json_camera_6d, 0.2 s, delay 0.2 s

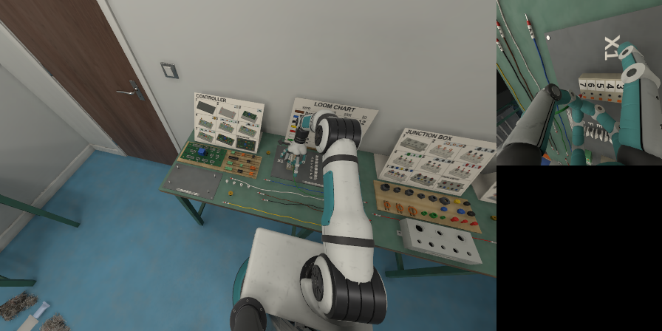R 254 -6 1026, -8 80 59, 97 -8 25, 0, tips 0 -5 132, 91 -30 144, 5 5 133, -6 4 133, -90 -29 145. Base. Camera 1760, 0 -55 -83
{"arm": {"position": [0.254, -0.006, 1.026], "rotation": [-0.248, -0.588, 0.770, 0.965, -0.083, 0.247], "gripper": 0.000, "thumb": [0.000, -0.005, 0.132], "index": [0.091, -0.030, 0.144], "middle": [0.005, 0.005, 0.133], "ring": [-0.006, 0.004, 0.133], "little": [-0.090, -0.029, 0.145]}, "base": [0.000, 0.000, 0.000]}

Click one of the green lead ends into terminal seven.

{"arm": {"position": [0.254, 0.000, 1.034], "rotation": [-0.248, -0.588, 0.770, 0.965, -0.083, 0.247], "gripper": 0.000, "thumb": [0.000, 0.002, 0.126], "index": [0.088, -0.028, 0.146], "middle": [-0.002, -0.002, 0.127], "ring": [0.001, -0.002, 0.127], "little": [-0.088, -0.029, 0.146]}, "base": [0.000, 0.000, 0.000]}
